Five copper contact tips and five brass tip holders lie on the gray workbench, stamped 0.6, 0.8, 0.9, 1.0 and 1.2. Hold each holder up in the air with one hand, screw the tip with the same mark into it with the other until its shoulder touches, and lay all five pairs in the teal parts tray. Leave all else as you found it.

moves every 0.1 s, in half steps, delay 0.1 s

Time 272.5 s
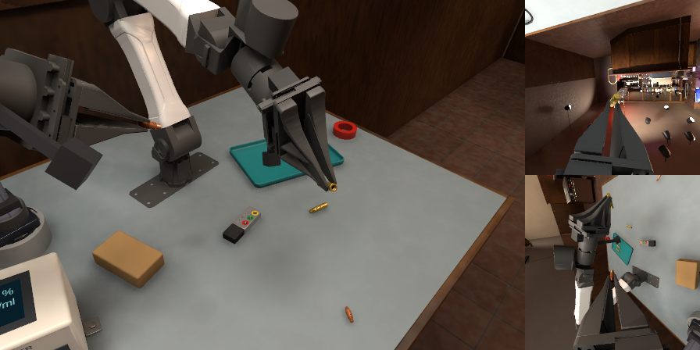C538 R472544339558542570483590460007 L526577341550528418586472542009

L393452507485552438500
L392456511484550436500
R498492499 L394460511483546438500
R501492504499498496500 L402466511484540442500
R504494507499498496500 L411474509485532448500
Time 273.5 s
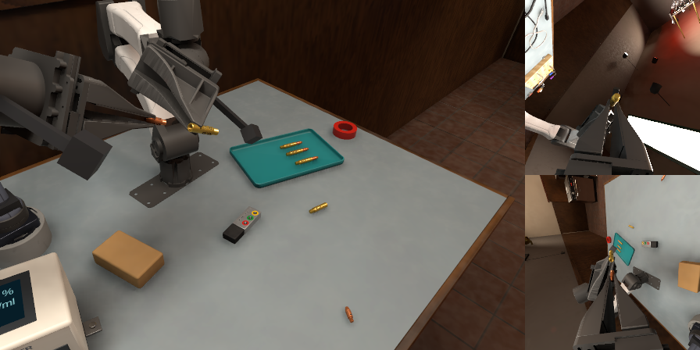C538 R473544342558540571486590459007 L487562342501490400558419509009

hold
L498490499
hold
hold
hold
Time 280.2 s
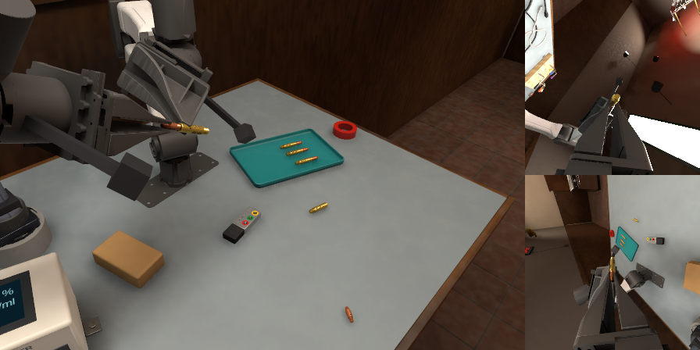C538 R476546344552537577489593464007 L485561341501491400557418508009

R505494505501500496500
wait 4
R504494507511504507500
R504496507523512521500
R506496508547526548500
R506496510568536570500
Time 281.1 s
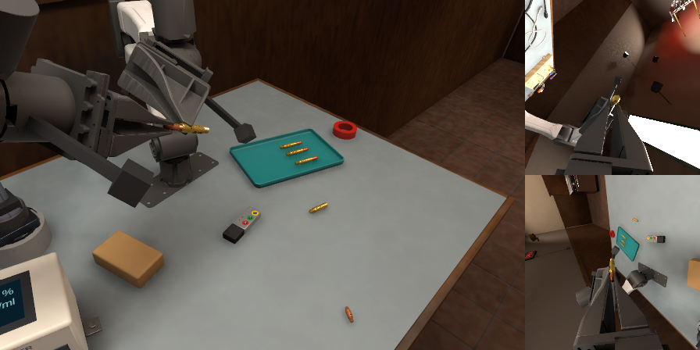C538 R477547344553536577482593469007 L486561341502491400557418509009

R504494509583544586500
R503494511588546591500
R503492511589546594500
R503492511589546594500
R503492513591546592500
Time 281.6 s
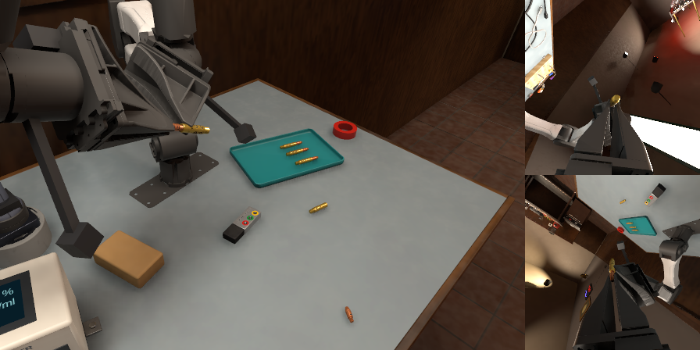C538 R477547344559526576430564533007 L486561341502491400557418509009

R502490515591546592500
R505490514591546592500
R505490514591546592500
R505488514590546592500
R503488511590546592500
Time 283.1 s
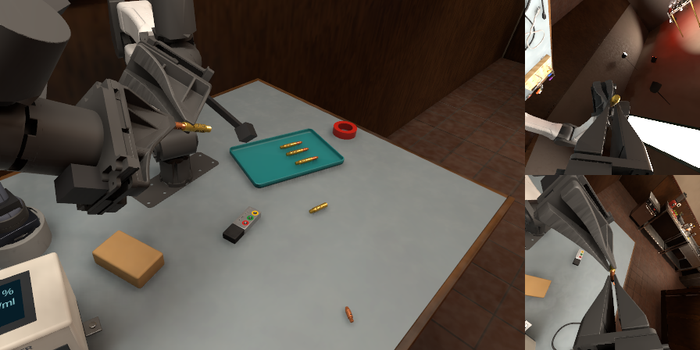C538 R477546344568544558565427480007 L486561341503490401556418510009

hold
hold
hold
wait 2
R503494505483488477512
R505496505460476454500
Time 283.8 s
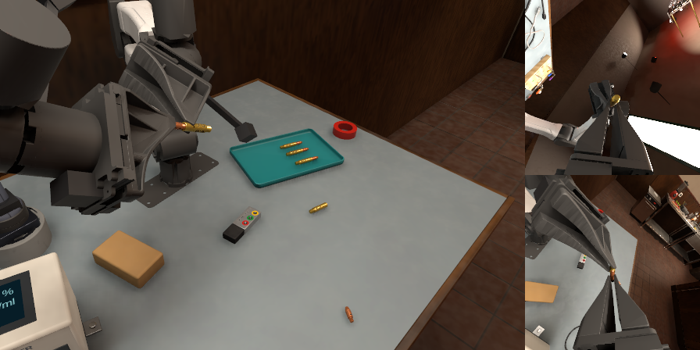C538 R477546344568545558568431475007 L486561341503490401556418510009

R504496509436462429500
R505498505421454415500
R503498505412450404500
R503498505408448401500
R503500505408448401500
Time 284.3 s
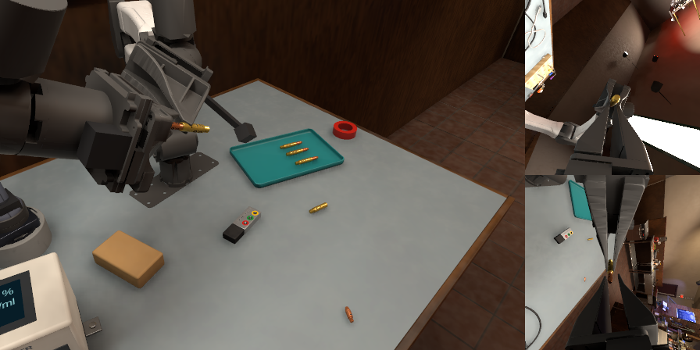C538 R478546345573536559519407533019 L486561341502490400556418509009

R503500503408448401500
R504502501408446401500
R501500502408446401500
R499496502411446400500
R499492502411446400500
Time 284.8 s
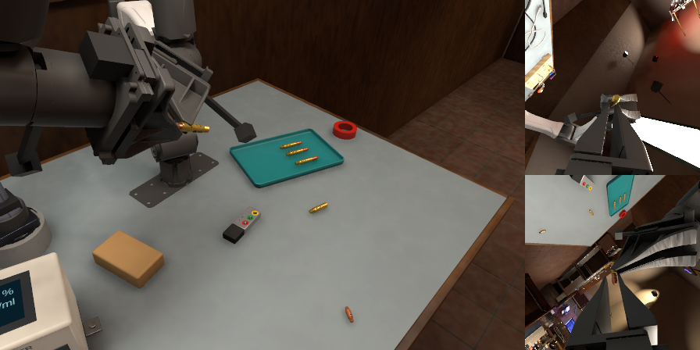C538 R478547345570527566443465574019 L486561341502490400556418509009

R498494501411446400500
R498496501410446402500
R498500501408444401500
R499500502408444401500
R499502502408444401500
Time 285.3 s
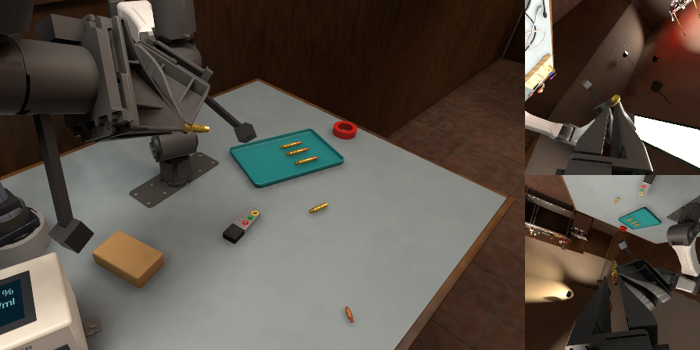C538 R479547345560527575428560536019 L486561341502490400556418509009

R498502501410446404500
R496502501419452415500
R496500501434460429500
R495500503458472454500
hold
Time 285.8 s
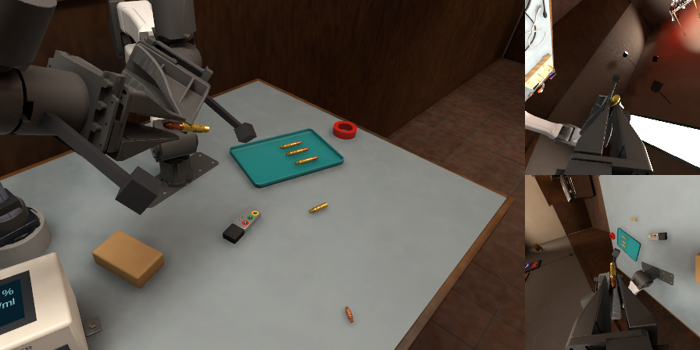C538 R479547345554537576480593469019 L486561341502490400556418509009

R495500503491494494500
hold
hold
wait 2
R497496497
R495494497504502501488
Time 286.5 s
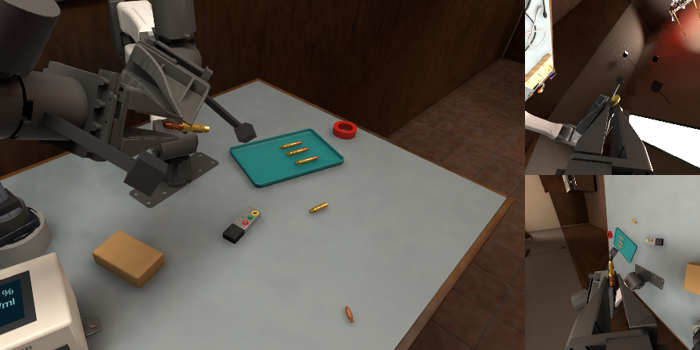C538 R478548345552539576486592462019 L486561341502490400556418509009

R492496500520512520500
R494498500541522542500
R497498497563536566497
R494496500579544583500
R496496499587550593500
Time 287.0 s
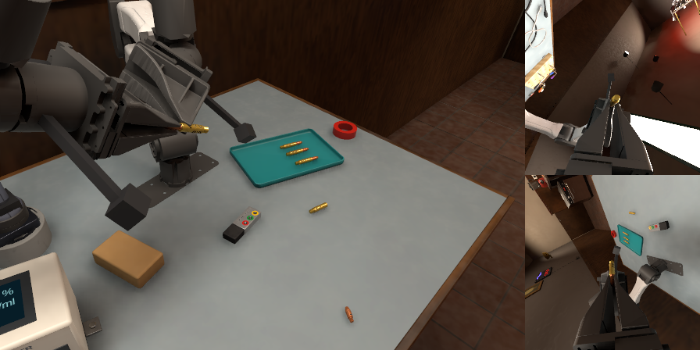C538 R478548345554533578458590490007 L485561341501491400556418508009

R495494503592552597500
R495494505594552597500
R497492505594552597500
R497492503594550597500
R497492503594550597500
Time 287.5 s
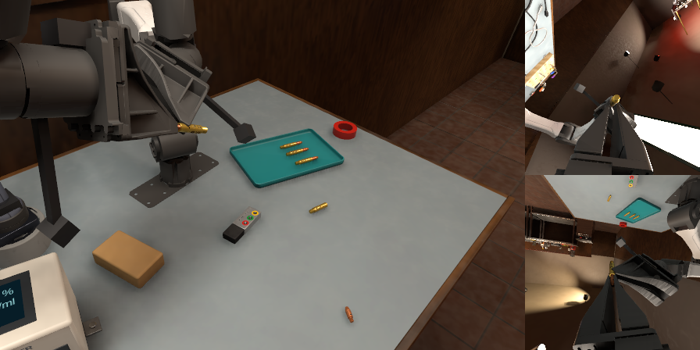C538 R478548345564524573424524560007 L485561341501491400556418508009

R499490504595550595500
R499490504593550595500
R499490502593550595500
R501490502595552595500 L500494500
R501490502595552595500
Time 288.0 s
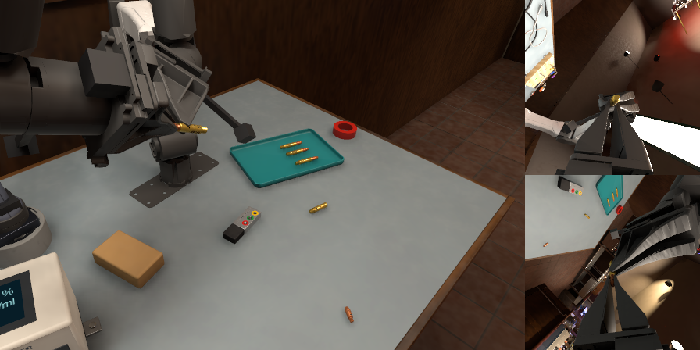C538 R478548345574527562469432567007 L485561341501491400556418508009

R501490502593552593500
R502492501593552593500
R502494499592550590500
R502496499582546582500
R502496499566536565500
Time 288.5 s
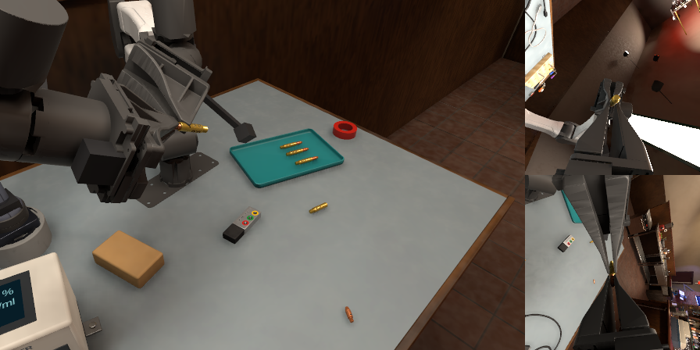C538 R478547345573540556546411503007 L485561341501490400556418509009

R503496497525514523500
R500496500481490478513
R498496499445470440500
R499496498423458417500
R498496501411450406500
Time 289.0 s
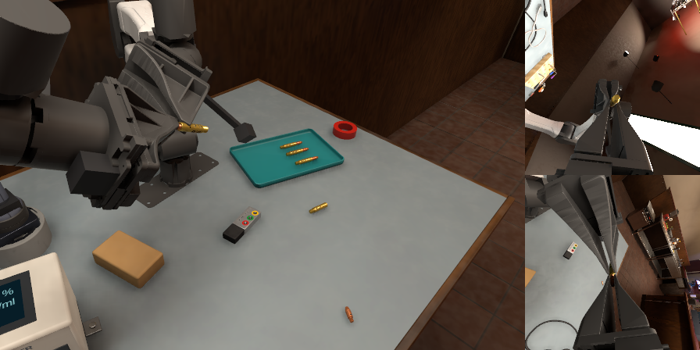C538 R478547345573539556545411505007 L485561341501490400556418509009

R499494498408450403500
R501494498408450401500
R499494502408448401500
R497492503408446401500
R495492503408446401500
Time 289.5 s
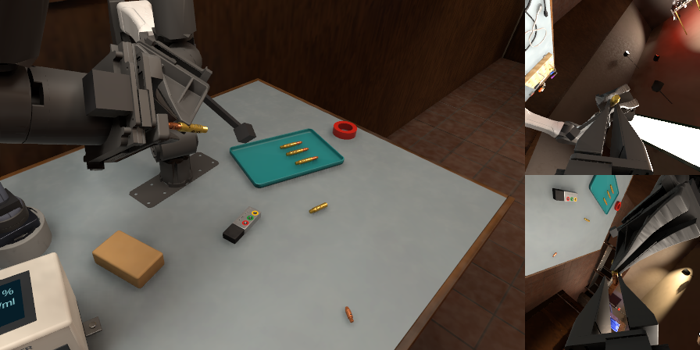C538 R478548345574527562468433567020 L485561341501490400556418508009

R496490501408448401500
R498490501408448401500
R498494501408448401500
R498500499406446401500
R498502499406446403500
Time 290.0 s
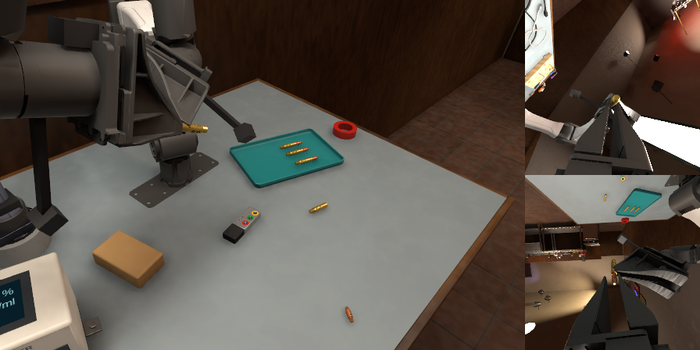C538 R478547345565522573424526560020 L485561341501490400556418508009

R498502499405448405500
R496502501407448405500
R496502499407448405500
R496500499417452414500
R495500503430460430500
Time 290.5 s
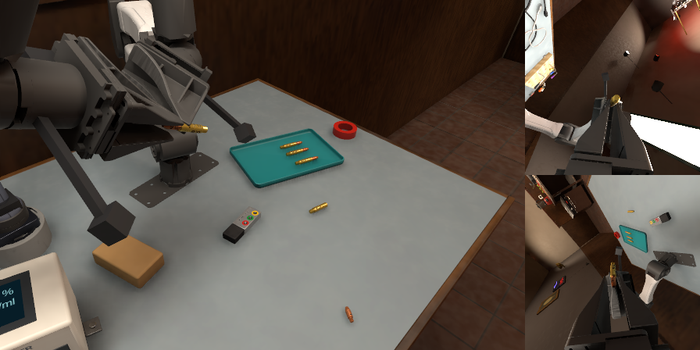C538 R478547344556533576460591490020 L485561341501490400556418508009

R493500504456474455500
R496500499477488477500
hold
hold
hold
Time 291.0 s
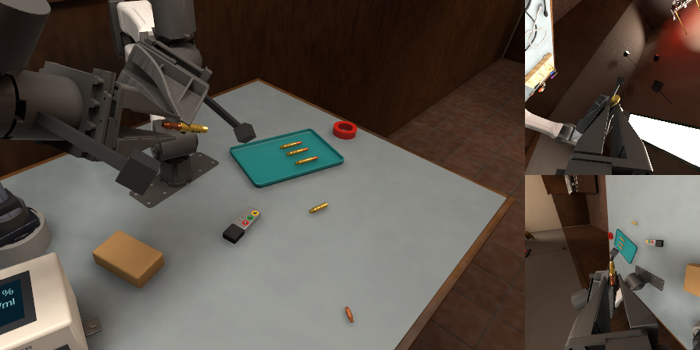C538 R478547345554538575487592462020 L485561341501490400556418508009

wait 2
R496502499519512522487
R496502499540524544500
R498500499565536569500
R496500501579544585497
R495498505589550594500
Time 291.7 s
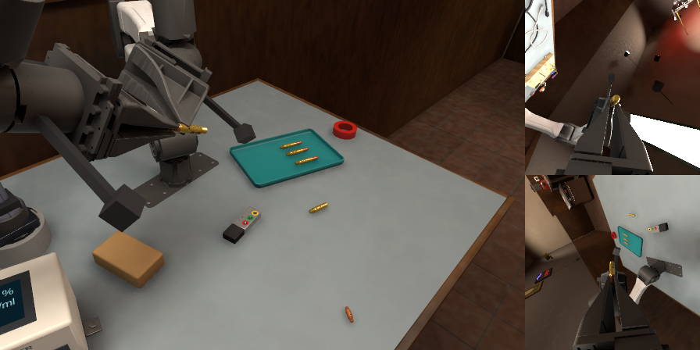C538 R478548345555534577458590490007 L485561341500491400557418508009

R497498505592552597500
R494496507594552597500
R496496507594550597500
R496494507594550597500
R498494508594550597500
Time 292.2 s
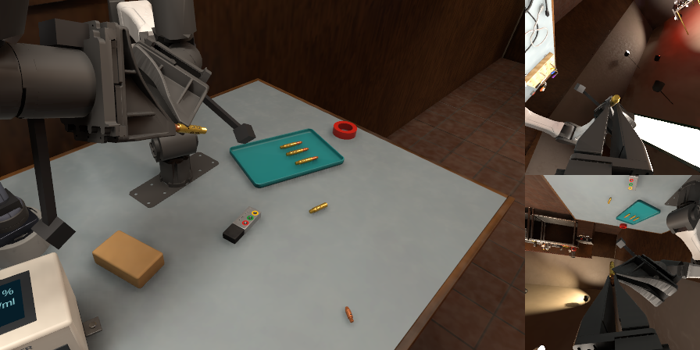C538 R477548345565525572424524560007 L485561341500491400557418508009

R498492508595550595500
R498492508595550595500
R500490508595550595500
R502490507593550595500
R502490507593550595500
